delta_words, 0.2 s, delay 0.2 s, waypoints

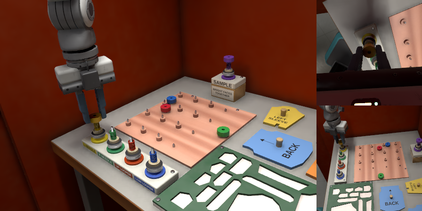R -169 292 560, 0 100 0, 88 0 47, 26. Base. Camera 368, -4 45 89, 100 9 0

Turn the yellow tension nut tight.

R right 0 cw 22 open 9 B500500500
